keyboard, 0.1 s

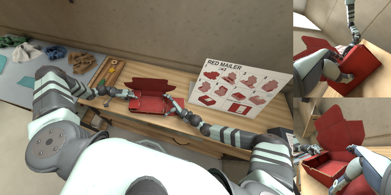R 102 620 268, -94 33 4, -5 -27 96, 81, tips 2 -21 97, 18 109 91, 3 109 91, -11 113 87. L -87 622 318, 68 73 -7, -72 69 7, 36, tips 13 -7 104, 13 -74 105, 5 -37 62, -8 -34 55. Base. Head 17 62. Camera 1461, 0 88 47, 100 0 0

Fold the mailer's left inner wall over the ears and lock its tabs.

L> w1 x17 thumb 0 -1 0 index 0 2 0 ring 0 0 -1
